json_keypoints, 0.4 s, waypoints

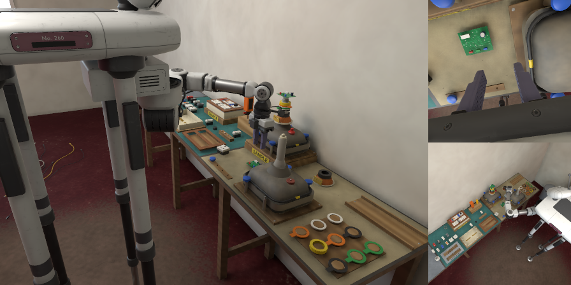R 673 60 927, -1 -1 -100, 0 -100 1, 41. Base. Camera -27 -864 1470, 42 80 -43, 89 -46 2
{"arm": {"points": [674.6, 61.2, 1047.0, 673.3, 90.6, 926.7, 673.6, 29.4, 927.3]}, "base": [0.0, 0.0, 0.000]}

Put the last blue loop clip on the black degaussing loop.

{"arm": {"points": [599.5, 175.9, 1004.5, 598.3, 205.4, 884.2, 598.6, 144.3, 884.8]}, "base": [0.1, -0.1, 0.000]}
